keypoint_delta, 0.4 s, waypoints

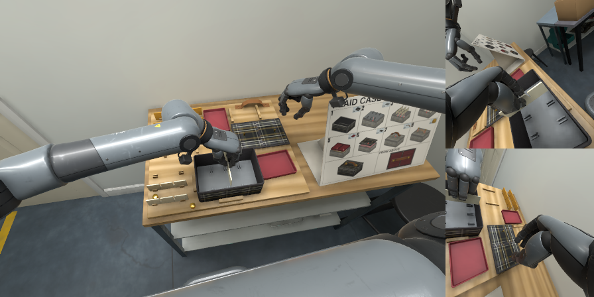R 214 474 468, 0 100 1, -81 -1 59, 20, tips 17 28 123, 25 65 125, 6 65 125, -13 40 67. L 15 546 331, 5 100 0, -99 5 -13, 0, tips 17 -40 123, 24 -54 125, 6 -54 124, -13 -42 57. Base. Head -13 55. Camera 683, 0 82 57, 100 0 0

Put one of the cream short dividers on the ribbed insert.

R500500500504500497496500503t500500500i500500500m500501500r500500500 L498533500502499499502499499t502481492i499511496m500508495r500501500 B500500500 E500500
